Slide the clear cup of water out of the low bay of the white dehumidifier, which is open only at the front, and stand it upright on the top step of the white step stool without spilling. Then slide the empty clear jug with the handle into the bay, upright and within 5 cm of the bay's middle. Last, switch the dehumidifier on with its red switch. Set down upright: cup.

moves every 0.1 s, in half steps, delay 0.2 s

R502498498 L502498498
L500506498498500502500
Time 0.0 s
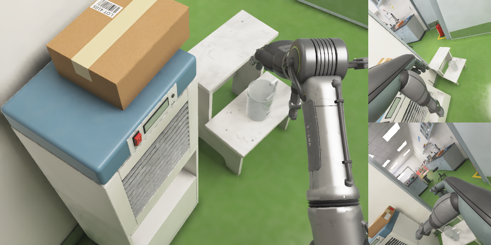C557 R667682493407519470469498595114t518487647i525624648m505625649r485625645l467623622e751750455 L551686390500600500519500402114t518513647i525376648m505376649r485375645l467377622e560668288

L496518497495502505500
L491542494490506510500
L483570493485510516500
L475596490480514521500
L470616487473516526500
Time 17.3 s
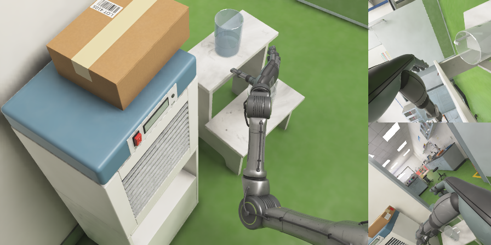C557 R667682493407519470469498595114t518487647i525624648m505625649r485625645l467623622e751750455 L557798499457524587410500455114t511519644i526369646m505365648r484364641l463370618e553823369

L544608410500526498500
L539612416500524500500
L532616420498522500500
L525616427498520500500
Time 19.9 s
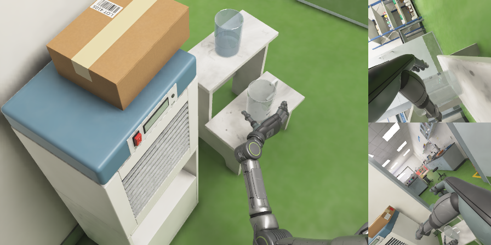C557 R667682493407519470469498595114t518487647i525624648m505625649r485625645l467623622e751750455 L570850487487526596401500486114t511519644i526369646m505365648r484364641l463370618e565841350

L495498540
L497496530
L499496518
hold
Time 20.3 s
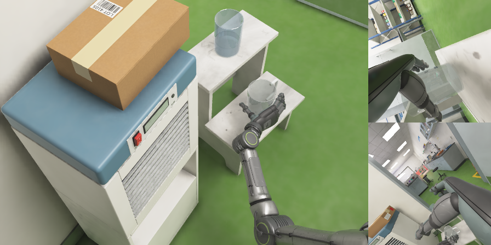C557 R667682493407519470469498595114t518487647i525624648m505625649r485625645l467623622e751750455 L569851496487526596401500486114t511519644i526369646m505365648r484364641l463370618e566838360

hold
L500498500
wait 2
Lt507486504i499510504m500514501r501514503l503509506
Lt507483504i499514504m500517501r501517503l503512507
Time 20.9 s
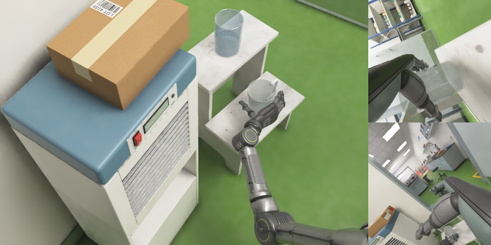C557 R667682493407519470469498595114t518487647i525624648m505625649r485625645l467623622e751750455 L569851498486526596401500486114t511519644i526369646m505365648r484364641l463370618e566837363

Lt505488502i499514502m500517500r500517502l503512506
Lt501496501i500509500m500511500r500512501l500498499
Lt500492502i500496499m500499500r500503500l500501500
Lt501477503i500501502m500500501
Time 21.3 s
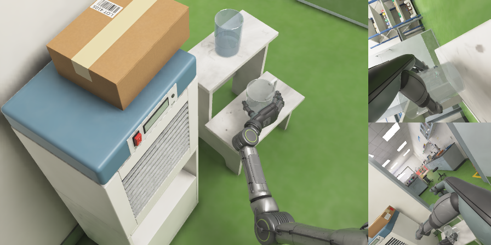C557 R667682493407519470469498595114t518487647i525624648m505625649r485625645l467623622e751750455 L569851498486526596401500486104t518507647i525387651m505384649r485384644l467384626e566837363

Lt502463501i499511503m500505500r500498500l500499500
L500496498t502461499i499518503m500508500r500503501l500502501
L500486498i499519503m500509500r500508501l500499500
L501474496
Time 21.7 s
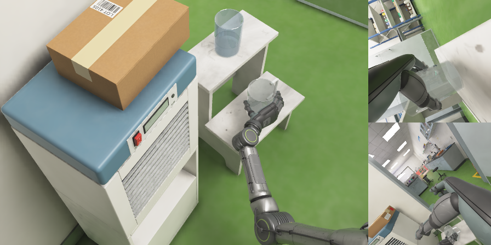C557 R667682493407519470469498595114t518487647i525624648m505625649r485625645l467623622e751750455 L569851498486526596401500486099t518500649i525382650m505384650r485383644l467380624e566837363

L502458480t500463498
L501450460502496500500r501507501l501503501
L496450430502486500500
L488458408502476500500
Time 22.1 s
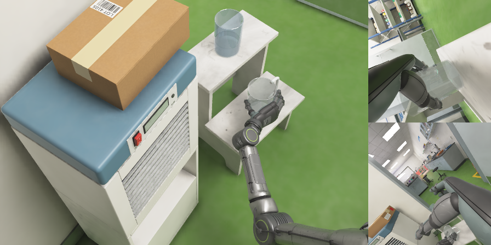C557 R667682493407519470469498595114t518487647i525624648m505625649r485625645l467623622e751750455 L569847496486526595401500486097t520499649i524383651m504384650r485384645l467380624e565837362

L480468393500470500500t497464498m501510500l499500500
L476476386502466500500l500504502
L472482383502466500500
L470488383502464500500
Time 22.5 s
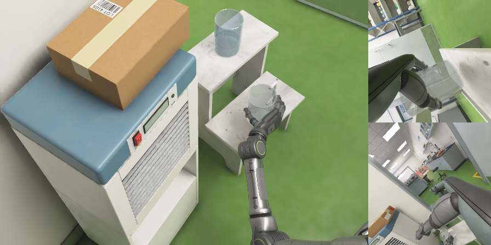C557 R667682493407519470469498595114t518487647i525624648m505625649r485625645l467623622e751750455 L566841482474527593404499473097t519499649i524383651m505384650r485384645l467382625e562841348

L468490381502466500500
L464494380502466500500
L462494380502466500500
L460498379502464500500t496463498i501517502m500509500
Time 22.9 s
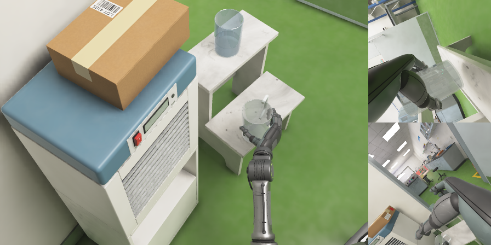C557 R667682493407519470469498595114t518487647i525624648m505625649r485625645l467623622e751750455 L560839462456526586411499455097t519499649i524384651m505385650r485384645l467383625e561844328

L458498379502464500500
L458500379500464500500
L455500378500464500500i500515502l500498499
L453500376500464502500
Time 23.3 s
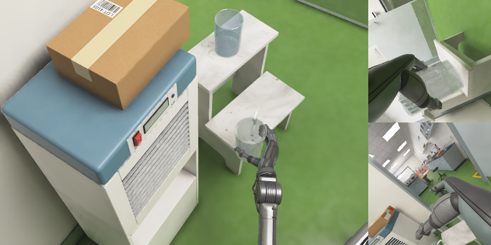C557 R667682493407519470469498595114t518487647i525624648m505625649r485625645l467623622e751750455 L552839442441526576421500439097t518499649i525385651m505384650r485384645l467383625e559843308

L449500373502464502500
L445502373502464502500
L441502374500462502500
L437502375500462502500
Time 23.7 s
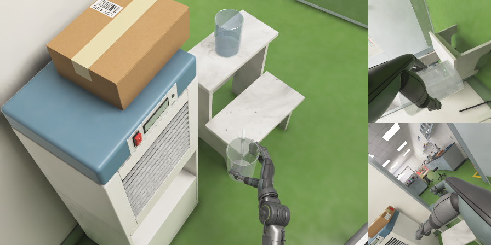C557 R667682493407519470469498595114t518487647i525624648m505625649r485625645l467623622e751750455 L544839421427526563434500425097t517499649i525385651m505384649r485383645l467380624e558838289

L428502378500460502500
L419504384500460502500
L404504398500460502500
L391504418499462504500
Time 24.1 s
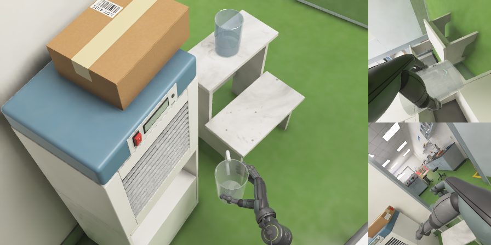C557 R667682493407519470469498595114t518487647i525624648m505625649r485625645l467623622e751750455 L533840401416527547451501413097t517499649i525385651m505384649r485383645l467380624e556828271

L380502454499466504500
L380500487499472504500
L392496513500480502500
L408494524500486502500t499464498r500507501l500502501
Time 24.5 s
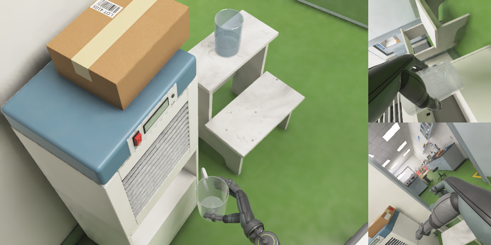C557 R667682493407519470469498595114t518487647i525624648m505625649r485625645l467623622e751750455 L516840388409526531468500405097t517499649i525385651m505384649r485383645l467380624e548815263

L431494524
L452494520500494502500
L474496512
hold
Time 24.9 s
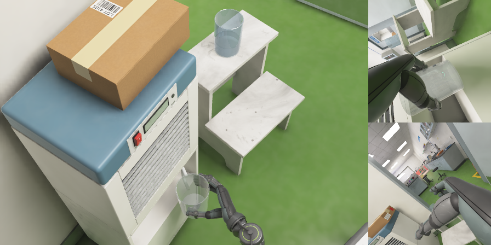C557 R667682493407519470469498595114t518487647i525624648m505625649r485625645l467623622e751750455 L501840391406526524475500403097t517499649i525385650m505384649r485383645l467381624e540810269

L496496501500498500500
hold
hold
L500498498
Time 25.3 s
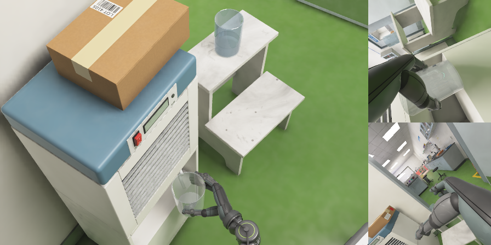C557 R667682493407519470469498595114t518487647i525624648m505625649r485625645l467623622e751750455 L499840392406526522477500403097t517499649i525385650m505384649r485383645l467381624e538809272

L494498499
L483498503
L462496508
L434496515
L407496520
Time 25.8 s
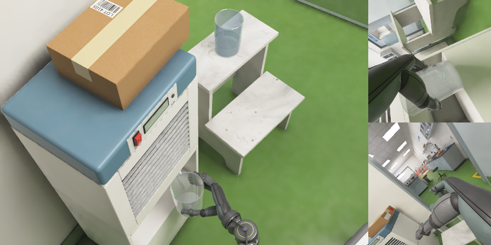C557 R667682493407519470469498595114t518487647i525624648m505625649r485625645l467623622e751750455 L497840393406526522477500403097t517499649i525385650m505384649r485383645l467381624e538809272

L386496526
L375496529t500464498r501506501l499502501
L375496529
L386498524
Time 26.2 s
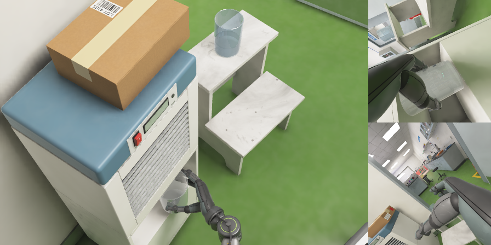C557 R667682493407519470469498595114t518487647i525624648m505625649r485625645l467623622e751750455 L482840396406526522477500403097t517499649i525385650m505384649r485383645l467381624e532803276

L405502522
L426508515
L447510511
L466510508
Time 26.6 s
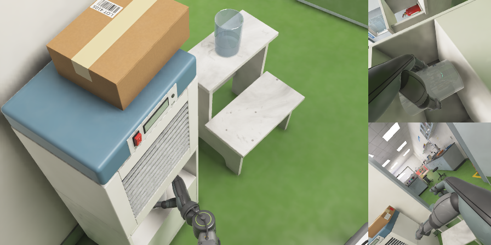C557 R667682493407519470469498595114t518487647i525624648m505625649r485625645l467623622e751750455 L464840401406526522477500403097t518499649i525385650m505384649r486383645l467381624e527800283

L479512504
L489510502
hold
hold
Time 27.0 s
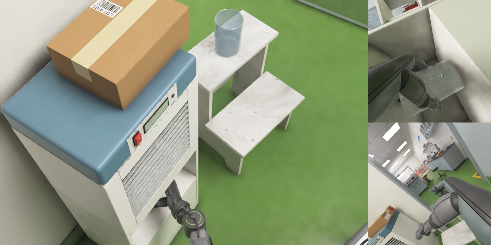C557 R667682493407519470469498595114t518487647i525624648m505625649r485625645l467623622e751750455 L458843402406526522477500403097t518499649i525385650m505384649r486383645l467381624e527802287

L498500498
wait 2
Lt494513498i501492498m500485498r499487497l497494496
Lt494510499i501489497m500484498r499485496l497496497
Lt495510498i501487496m501484497r499485496l497496497
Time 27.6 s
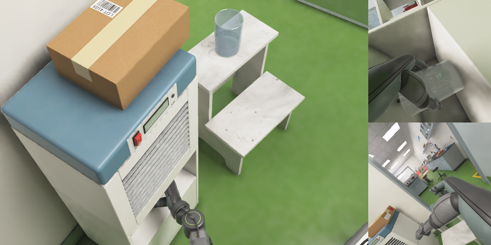C557 R667682493407519470469498595114t518487647i525624648m505625649r485625645l467623622e751750455 L458843402406525522477500403097t516499649i525385650m505384649r485383645l467381624e527803288

Lt497513495i500491497m500490498r499492498l497490494
Lt499510497i500494498m500495501r500497500l499494497
Li500496498m500499501r500498501
Lm500502501l501500500
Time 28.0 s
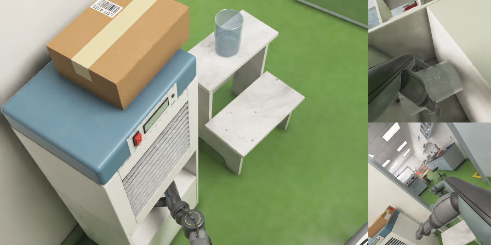C557 R667682493407519470469498595114t518487647i525624648m505625649r485625645l467623622e751750455 L457843402406526522477500403114t510512646i526371646m505365647r484366641l463373619e527803288

hold
hold
L514498499500502500500
L533498496
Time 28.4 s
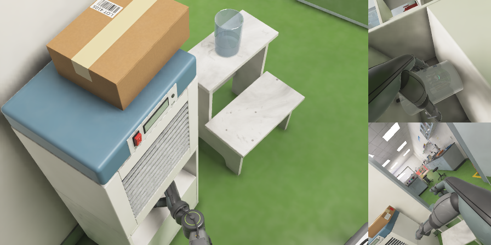C557 R667682493407519470469498595114t518487647i525624648m505625649r485625645l467623622e751750455 L457843402406526522477500403114t510519644i526371646m505365648r484364642l463369617e527803288

L562500493500504498500
L589500489503506494500
L616502490503508492500
L632502489503510492500
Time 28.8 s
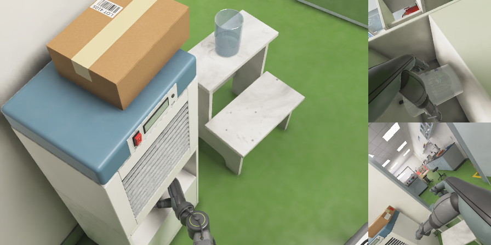C557 R667682493407519470469498595114t518487647i525624648m505625649r485625645l467623622e751750455 L463844402406526524476500403114t510518644i526371646m505365648r484364642l463369617e528803286

L639494486499512492500
L639480484494514491500
L630460487483518491500
L621444491473522489500
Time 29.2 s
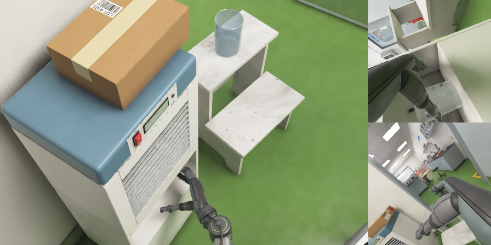C557 R667682493407519470469498595114t518487647i525624648m505625649r485625645l467623622e751750455 L484844400409530529470503405114t510518644i526371646m505365648r484364642l463369617e532805279

L608434501467524490500
L598430507463524489500
L587430513461524489500
L580428516461522489500
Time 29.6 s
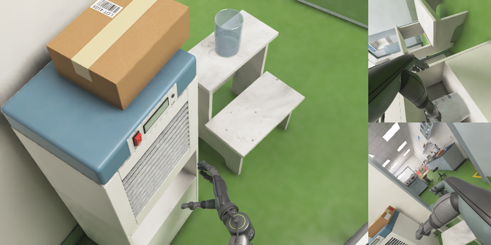C557 R667682493407519470469498595114t518487647i525624648m505625649r485625645l467623622e751750455 L504836399415539535459492409114t510518644i526371646m505365648r484364642l463369617e528794275

L568424518461520491500
L558420518461516493500
L544414516460514497500
L530408511460512499500
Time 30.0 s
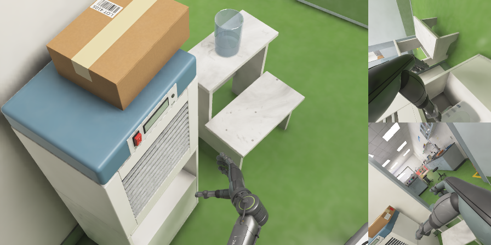C557 R667682493407519470469498595114t518487647i525624648m505625649r485625645l467623622e751750455 L517826401421551535448475418114t510518644i526371646m505365648r484364642l463369617e518774284

L513396506459508505500
L496386501458506509500
L478376496457504515500
L463368489458502519500
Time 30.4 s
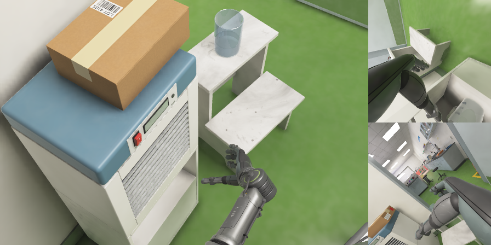C557 R667682493407519470469498595114t518487647i525624648m505625649r485625645l467623622e751750455 L522812403423557527443457429114t510518644i526371646m505365648r484364642l463369617e513752296

L453364481460500521500
L444364472460498521500e521404520
L443368464460498521500
L443372455460498521500e522428504
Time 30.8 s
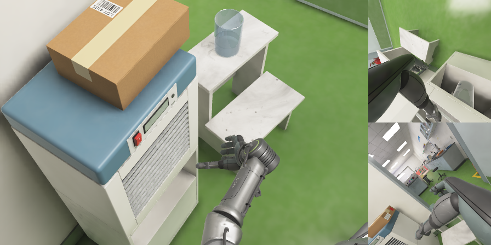C557 R667682493407519470469498595114t518487647i525624648m505625649r485625645l467623622e751750455 L516792401417554516448437443114t510518644i526371646m505365648r484364642l463369617e514729305

L444374449462498520500e512464502
L447376444462498520500e508476499
L448378438463498516500e511474498
L451378432461498515500e524446492
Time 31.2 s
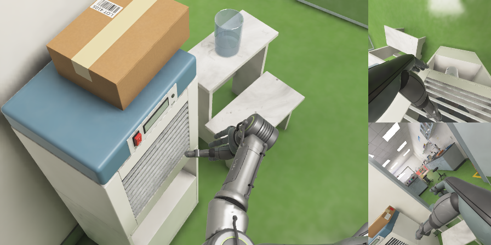C557 R667682493407519470469498595114t518487647i525624648m505625649r485625645l467623622e751750455 L507771395412547504456420459114t510518644i526371646m505365648r484364642l463369617e518716306

L456374429461498511500
L460372426462498509500
L464372427462500506500
L468372427465500504500
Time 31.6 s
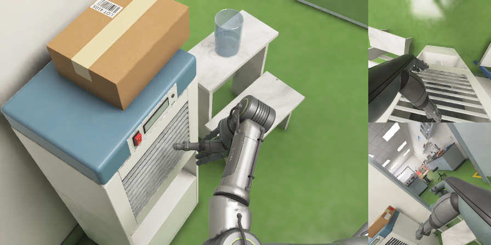C557 R667682493407519470469498595114t518487647i525624648m505625649r485625645l467623622e751750455 L499752385409540495462410477114t510518644i526371646m505365648r484364642l463369617e520710305

L472370428467502500500
L476368431470504497500
L479370437473506493500
L482374444477506492500
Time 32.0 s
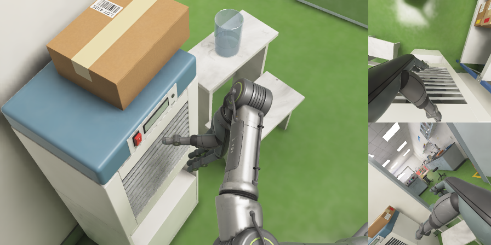C557 R667682493407519470469498595114t518487647i525624648m505625649r485625645l467623622e751750455 L493731374408538489462408496114t510518644i526371646m505365648r484364642l463369617e526700302

L486388455483506493500
L488406463489508496500
L490430474492506497500
L493450483496506499500
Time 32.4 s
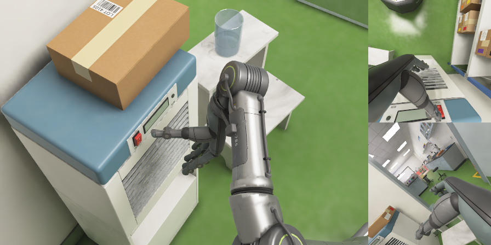C557 R667682493407519470469498595114t518487647i525624648m505625649r485625645l467623622e751750455 L490712365410541488457410509114t510518644i526371646m505365648r484364642l463369617e535688300

L498468489498502500500
hold
hold
hold
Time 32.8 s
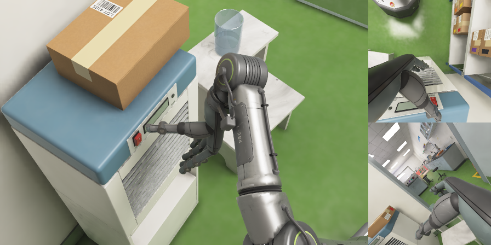C557 R667682493407519470469498595114t518487647i525624648m505625649r485625645l467623622e751750455 L489704363410542490456411512114t510518644i526371646m505365648r484364642l463369617e540683299

hold
Lt505498501i501494497
Lt538476505i502484492m500493498r500498499
Lt570441494i504472483m500482494r498488494l498497498
Lt569409470i505466475m500469487r497476486l494492493
Lt529397448i504475477m500468482r496473481l492491491
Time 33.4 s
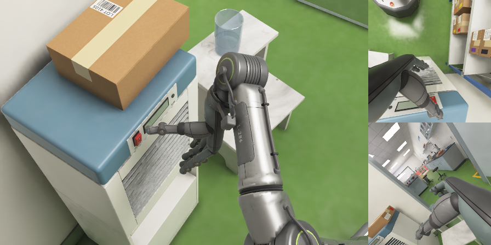C557 R667682493407519470469498595114t518487647i525624648m505625649r485625645l467623622e751750455 L489704363410542489457411512114t523512647i526366644m505363648r484363641l463369617e540682299

Lt484417451m500477484r497484487l493490489
Lm500486487r498489489l495491490
Lt488488493i500498498m500496495r499493494l498496496
Lt497506506i493521517m500521515r500504504l499498498
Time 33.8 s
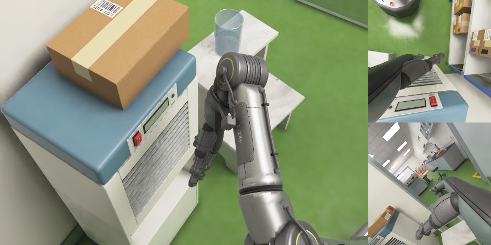C557 R667682493407519470469498595114t518487647i525624648m505625649r485625645l467623622e751750455 L489704363410542489457411512048t586394599i531333621m505325629r480335623l456361611e540682299

Lt494523514i489561532m499578525r502546525l501521514
Lt481538513i490593526m501615488r506602510l510568515
Lt467549502i497583507m503594446r508607457l518590480
Lt466544494i501547496m501543445r506565437l515564452
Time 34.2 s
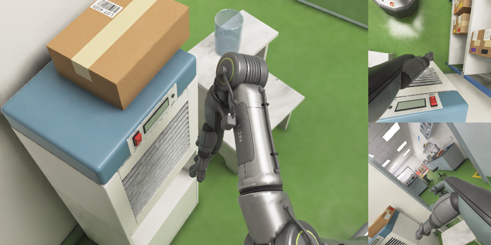C557 R667682493407519470469498595114t518487647i525624648m505625649r485625645l467623622e751750455 L489704363410542489457411512014t568389600i524360641m504355645r480346631l454363611e540682299

Li501514497m501509474l512522455
Lt490511496i500503499m501501494
Lt496503496i501505498m500500498r500500496l501500493
L496498497i500502499m500500498
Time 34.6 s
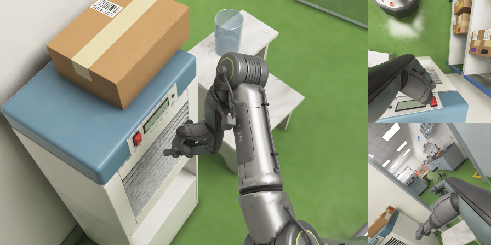C557 R667682493407519470469498595114t518487647i525624648m505625649r485625645l467623622e751750455 L489704363410542489457411512000t530444600i520440649m507448591r488452582l473454578e540682299

L484500499t498501498i500502500
L470500507i500502500
L456500519t499501499i500501500
L450498528i500499500
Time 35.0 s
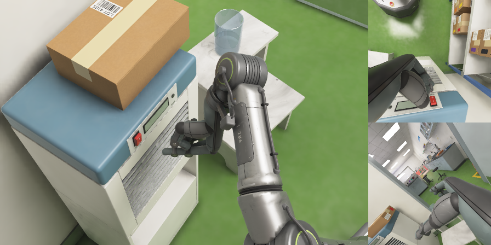C557 R667682493407519470469498595114t518487647i525624648m505625649r485625645l467623622e751750455 L488704363410542489457411512000t526447596i521444648m507448589r488452578l474454571e540682299

L454496528
L463496524
L472496519
L479496515i500498501
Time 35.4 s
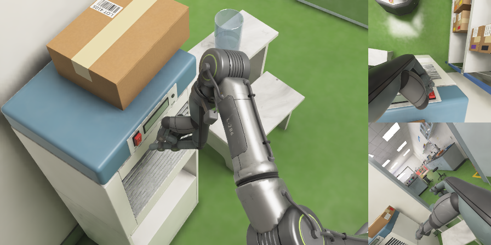C557 R667682493407519470469498595114t518487647i525624648m505625649r485625645l467623622e751750455 L480704367410542489456411512000t525448596i521446647m507448588r488452578l474454571e542679305

L481496513
L484496509
Li499498501
L502498500
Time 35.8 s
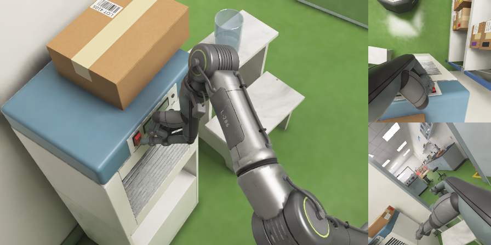C557 R667682493407519470469498595114t518487647i525624648m505625649r485625645l467623622e751750455 L476704370410542489456411512000t525448596i521445648m507448588r488452578l474454571e544676310

L511500494
L529502485i500501500
L556500471i500502499
L579496465i500501500
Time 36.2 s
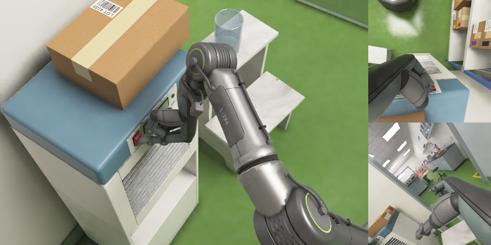C557 R667682493407519470469498595114t518487647i525624648m505625649r485625645l467623622e751750455 L475704370410542489457411512000t525448596i520442648m507448588r488452578l474454571e544676310

L593496466
L594496472i500498501
L585498479i500498501
L568500486
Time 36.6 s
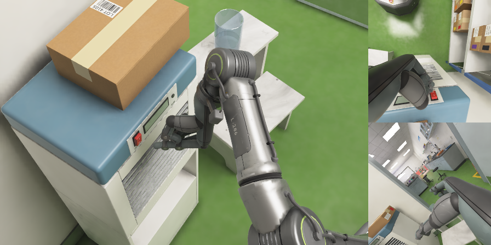C557 R667682493407519470469498595114t518487647i525624648m505625649r485625645l467623622e751750455 L486704366410542490457410512000t525448596i521445648m507448588r488452578l474454571e542679302

L548500490
L531500495
L519498497
hold
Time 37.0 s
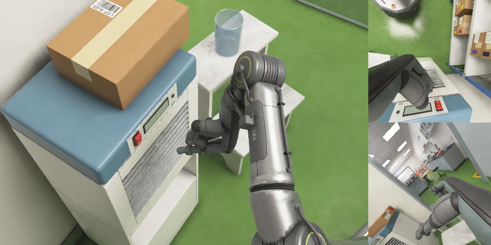C557 R667682493407519470469498595114t518487647i525624648m505625649r485625645l467623622e751750455 L497704363410542490457410512000t525448596i521444648m507448588r488452578l474454571e543680298

hold
hold
hold
L483496503
L464496508500502500500
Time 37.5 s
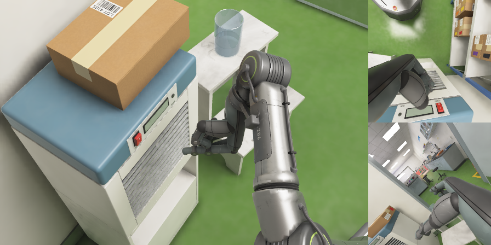C557 R667682493407519470469498595114t518487647i525624648m505625649r485625645l467623622e751750455 L500704363410542489457411512000t525448596i521444648m507448588r488452578l474454571e544679298

L437494509498506498500
L421494508497512495500
L413492507497518493500
L415494509497520493500
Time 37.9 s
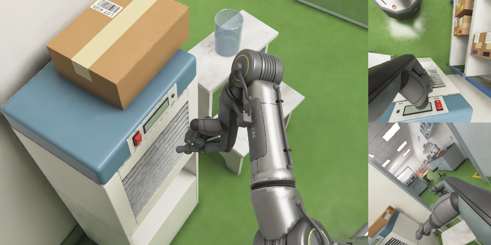C557 R667682493407519470469498595114t518487647i525624648m505625649r485625645l467623622e751750455 L495704365410543490456411513000t525448596i521444648m507448588r488452578l474454571e543679299

L430494514497518495500
L448496517498512498500
L467494516
L477496514
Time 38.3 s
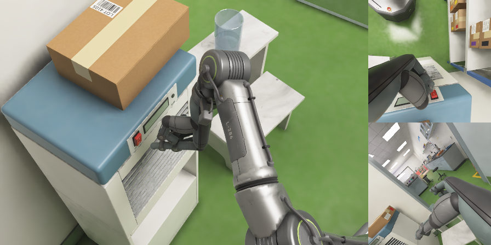C557 R667682493407519470469498595114t518487647i525624648m505625649r485625645l467623622e751750455 L481704367412547498454413519000t525448596i521444648m507448588r488452578l474454571e541680303

L482496511
L486498510
L491498506
L491498506
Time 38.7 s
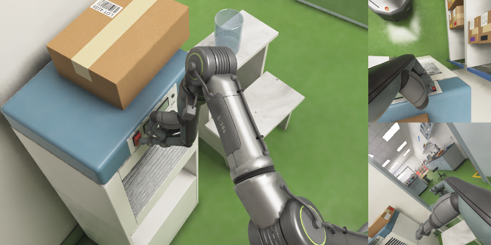C557 R667682493407519470469498595114t518487647i525624648m505625649r485625645l467623622e751750455 L476703370412547500454414520000t525448596i521444648m507448588r488452578l474454571e543678307

Li499499500
hold
L493502503500502500500i499499500
Li499498501
